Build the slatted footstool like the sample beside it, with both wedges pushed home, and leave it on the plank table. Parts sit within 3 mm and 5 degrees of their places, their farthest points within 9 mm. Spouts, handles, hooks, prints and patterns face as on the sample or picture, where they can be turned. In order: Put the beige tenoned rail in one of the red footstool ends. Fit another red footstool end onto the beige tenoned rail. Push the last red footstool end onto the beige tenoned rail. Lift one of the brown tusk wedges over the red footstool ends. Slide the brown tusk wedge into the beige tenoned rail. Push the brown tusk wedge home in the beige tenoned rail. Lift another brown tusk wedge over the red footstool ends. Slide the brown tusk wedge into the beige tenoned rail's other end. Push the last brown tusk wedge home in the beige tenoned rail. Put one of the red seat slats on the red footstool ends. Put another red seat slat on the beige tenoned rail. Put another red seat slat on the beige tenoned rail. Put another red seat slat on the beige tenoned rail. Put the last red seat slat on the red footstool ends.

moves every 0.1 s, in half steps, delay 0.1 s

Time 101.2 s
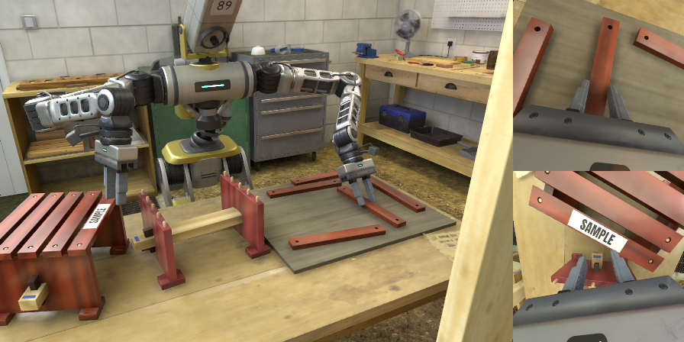C523 R417598447489597480427506568043e363559496 L581638517527581448411501454033e581566611

R455484488478474519500 L437446457500526500500
R456484486478476519500 L424454449500532500500
R456484486479476518500 L419456445498534499500
R458484487482476517500 L417458444500534500500
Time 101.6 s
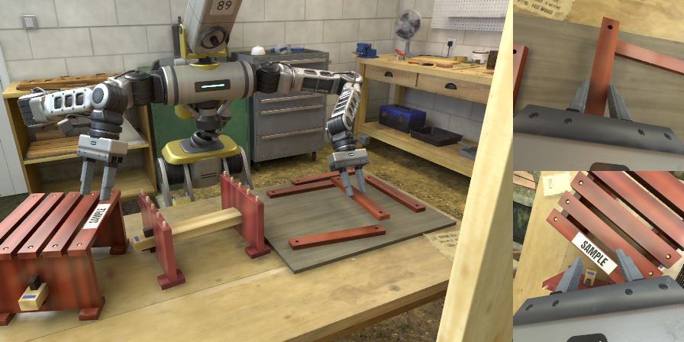C523 R407594445482590461415505552060e356558502 L569626508517581444404501472033e581565606

R465486492484480514500 L416458446500534500500e500492441
R474490493488486511500 L416458446499536502500
R486496496493492507500 L418458447499536502500
L419460445500534500500
